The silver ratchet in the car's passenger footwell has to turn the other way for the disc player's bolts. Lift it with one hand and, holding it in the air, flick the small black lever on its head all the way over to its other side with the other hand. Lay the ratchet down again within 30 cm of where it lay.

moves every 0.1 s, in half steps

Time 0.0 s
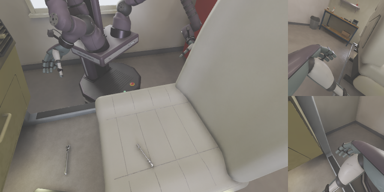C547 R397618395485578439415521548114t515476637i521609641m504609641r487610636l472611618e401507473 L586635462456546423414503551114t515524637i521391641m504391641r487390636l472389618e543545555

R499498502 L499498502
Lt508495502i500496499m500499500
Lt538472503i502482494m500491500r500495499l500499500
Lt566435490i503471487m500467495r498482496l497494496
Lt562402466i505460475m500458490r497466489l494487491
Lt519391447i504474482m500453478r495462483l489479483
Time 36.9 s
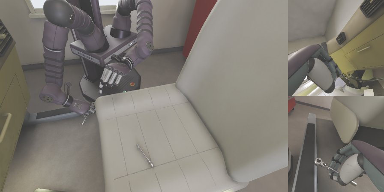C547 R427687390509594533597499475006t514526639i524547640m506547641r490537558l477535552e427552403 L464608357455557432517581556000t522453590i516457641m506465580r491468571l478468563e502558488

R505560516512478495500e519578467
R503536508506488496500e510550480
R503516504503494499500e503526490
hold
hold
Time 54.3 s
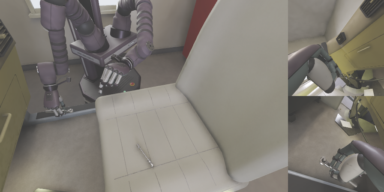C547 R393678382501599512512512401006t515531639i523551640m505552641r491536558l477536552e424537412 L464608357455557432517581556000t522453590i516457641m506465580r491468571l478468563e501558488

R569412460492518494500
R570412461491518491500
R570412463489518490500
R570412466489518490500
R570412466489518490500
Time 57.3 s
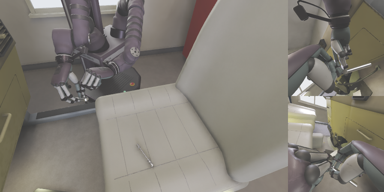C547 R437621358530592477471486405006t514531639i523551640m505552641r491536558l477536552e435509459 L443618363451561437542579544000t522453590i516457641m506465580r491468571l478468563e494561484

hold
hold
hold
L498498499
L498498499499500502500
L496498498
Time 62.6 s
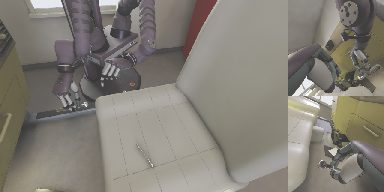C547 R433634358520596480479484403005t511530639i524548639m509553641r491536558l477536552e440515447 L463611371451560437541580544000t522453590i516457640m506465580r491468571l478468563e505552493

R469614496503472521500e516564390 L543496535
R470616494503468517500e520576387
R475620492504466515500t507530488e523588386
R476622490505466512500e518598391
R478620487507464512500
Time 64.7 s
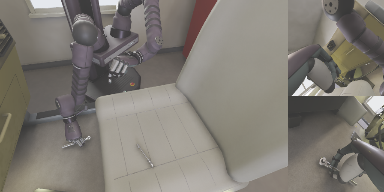C547 R421704349497600498541499409006t516530640i523550640m510552640r491536558l477536552e447569400 L470611376451560437541580544000t522453590i516457640m506465580r491468571l478468563e508550495

hold
L500498504
hold
hold
L499498502
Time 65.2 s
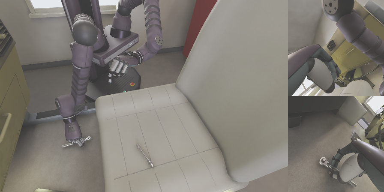C547 R421704349497600498541499409006t516530640i523550640m510551640r491536558l477536552e447569400 L470611376451560437541580544000t522453590i516457640m506465580r491468571l478468563e508550496

hold
Rt506531488i498488494m495482490
Rt503518495i499493497m496489495
R501500503t500502500i500499500m499499500
R503502504t499498500i499502500m500502500
Rt500496500i500503500m502504499
R501502503t500491500i499508500m501509499r500499502l500499502
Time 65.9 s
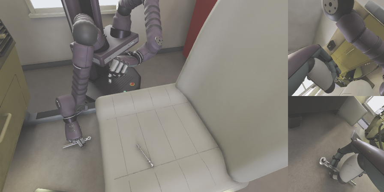C547 R421704349497600498541499409011t516529639i524554641m511555640r491536558l477536552e447569400 L470611376451560437541580544000t522453590i516457640m506465580r491468571l478468563e508550495

Rt500489500i500511500m498510500r500498506l500498505
R498490504498500499500t500489500i500509500m498507500r500498506l500498505
R497468505496500500500t499492500i500506500m497502501r500499507l500498506
R497444514487500500500m497499500r500498506l500498505
R496430527476500499500t500502500i500499500r500498505l500498505
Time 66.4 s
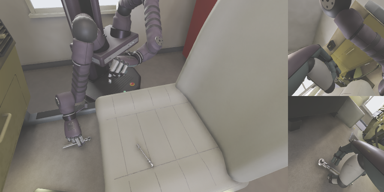C547 R421699350497600494541496409032t515517639i523564640m507563640r491533568l477532560e447566401 L470611376451560437541580544000t522453590i516457640m506465580r491468571l478468563e508550495

R495428547467500499500t500504500e528466525
R493432559462500499500e531478522 L501498503
R497438561462500499500r500500501
R499448551469500500500t500501500
R501462534479500498500
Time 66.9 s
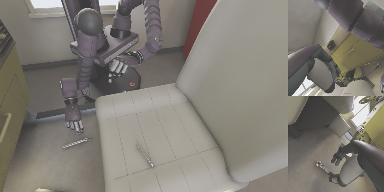C547 R420687358497596472541475412027t515521639i524563640m506563640r491532570l477531562e452561406 L471611377451560437541580544000t522453590i516457640m506465580r491468571l478468563e508550495

R502478519
R500490509
hold
hold
hold
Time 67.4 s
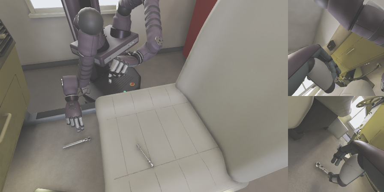C547 R421684360498595467541471413027t515521639i524563640m506563640r491532570l477531562e453560406 L471611376451560437541580544000t522453590i516457640m506465580r491468571l478468563e508550495

hold
hold
hold
hold
hold
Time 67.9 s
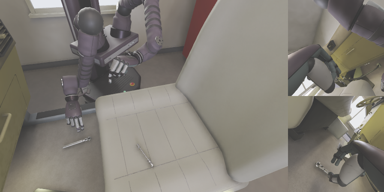C547 R421684360498595467541471413027t515521639i524563640m506563640r491532570l477531562e453560406 L471611376451560437541580544000t522453590i516457640m506465580r491468571l478468563e508550495

done
